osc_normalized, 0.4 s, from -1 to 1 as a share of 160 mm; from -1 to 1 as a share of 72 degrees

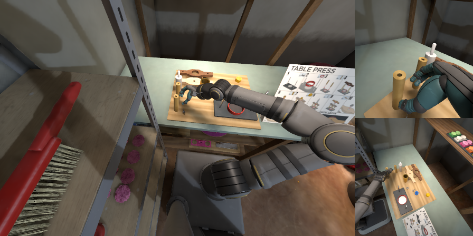R 408 190 916, -17 53 -83, 95 31 0, 42, tips 13 12 104, 18 66 105, 3 67 105. Base. Camera 7 167 1393, 51 6 -86, 12 -99 0

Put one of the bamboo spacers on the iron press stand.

[0.003, 0.132, -0.130, 0.000, 0.000, 0.003, -0.04, 0.000, 0.000, 0.000, 0.000, 0.000, 0.000, 0.000, 0.000, 0.000, 0.000, 0.000, 0.000]
